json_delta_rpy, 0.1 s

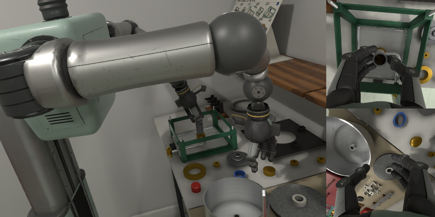R 525 8 956, -1 -1 -100, 62 79 -2, 49, tips 0 -35 145, 23 32 146, 0 33 146, -23 33 147. L 375 404 930, 31 10 -95, 21 -98 -4, 27, tips 0 22 145, 23 -16 146, 0 -23 147, -23 -16 145. Base. Camera 338 -659 1448, -9 92 -38, 99 3 -17

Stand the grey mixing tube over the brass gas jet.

{"left": {"position": {"x": 0.1, "y": 0.0, "z": -1.6}, "grip": 0.10}}
